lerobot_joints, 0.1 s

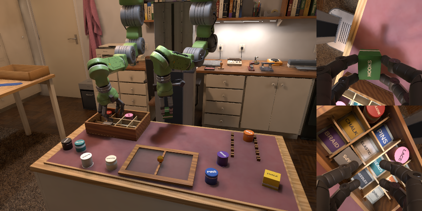R joints -4 -3 74 26 120 149 -24, 479 -160 923, -29 0 -96, -81 54 24, 34, tips 18 -25 146, 18 25 147, -18 25 147, -18 -24 146. L joints -16 -23 84 46 112 161 -34, 423 88 954, -19 1 -98, 92 34 -17, 35, tips 18 26 146, 18 -25 146, -18 -25 146, -18 26 146. Torso joints 761. Base. Camera 1302 341 1374, -87 -29 -40, -30 95 -3
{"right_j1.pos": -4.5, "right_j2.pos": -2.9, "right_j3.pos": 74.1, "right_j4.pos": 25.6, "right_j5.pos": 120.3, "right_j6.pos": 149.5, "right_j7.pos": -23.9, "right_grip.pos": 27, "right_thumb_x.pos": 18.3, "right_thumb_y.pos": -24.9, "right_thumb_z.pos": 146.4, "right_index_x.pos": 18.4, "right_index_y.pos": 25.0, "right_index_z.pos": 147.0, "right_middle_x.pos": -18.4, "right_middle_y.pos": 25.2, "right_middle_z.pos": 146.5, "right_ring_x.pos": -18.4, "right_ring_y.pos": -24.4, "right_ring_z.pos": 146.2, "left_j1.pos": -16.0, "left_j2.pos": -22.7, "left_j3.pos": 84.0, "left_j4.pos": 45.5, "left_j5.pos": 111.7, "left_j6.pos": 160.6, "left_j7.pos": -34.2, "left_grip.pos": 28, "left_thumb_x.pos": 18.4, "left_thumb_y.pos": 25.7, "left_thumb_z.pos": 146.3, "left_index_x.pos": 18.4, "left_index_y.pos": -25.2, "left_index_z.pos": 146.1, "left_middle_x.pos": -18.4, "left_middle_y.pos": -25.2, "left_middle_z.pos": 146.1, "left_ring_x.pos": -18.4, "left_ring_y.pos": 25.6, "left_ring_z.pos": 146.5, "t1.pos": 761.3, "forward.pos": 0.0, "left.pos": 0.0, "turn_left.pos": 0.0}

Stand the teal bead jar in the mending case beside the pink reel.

{"right_j1.pos": -2.2, "right_j2.pos": 5.2, "right_j3.pos": 66.2, "right_j4.pos": 26.9, "right_j5.pos": 124.5, "right_j6.pos": 143.4, "right_j7.pos": -6.5, "right_grip.pos": 27, "right_thumb_x.pos": 18.3, "right_thumb_y.pos": -24.6, "right_thumb_z.pos": 146.5, "right_index_x.pos": 18.4, "right_index_y.pos": 25.3, "right_index_z.pos": 147.2, "right_middle_x.pos": -18.4, "right_middle_y.pos": 25.4, "right_middle_z.pos": 146.2, "right_ring_x.pos": -18.4, "right_ring_y.pos": -24.7, "right_ring_z.pos": 146.2, "left_j1.pos": -24.1, "left_j2.pos": -16.9, "left_j3.pos": 85.4, "left_j4.pos": 35.8, "left_j5.pos": 117.1, "left_j6.pos": 158.2, "left_j7.pos": -31.5, "left_grip.pos": 16, "left_thumb_x.pos": 18.4, "left_thumb_y.pos": 18.4, "left_thumb_z.pos": 143.7, "left_index_x.pos": 18.4, "left_index_y.pos": -13.2, "left_index_z.pos": 143.3, "left_middle_x.pos": -18.4, "left_middle_y.pos": -12.2, "left_middle_z.pos": 142.6, "left_ring_x.pos": -18.4, "left_ring_y.pos": 12.3, "left_ring_z.pos": 142.8, "t1.pos": 756.8, "forward.pos": 0.0, "left.pos": 0.1, "turn_left.pos": 0.0}
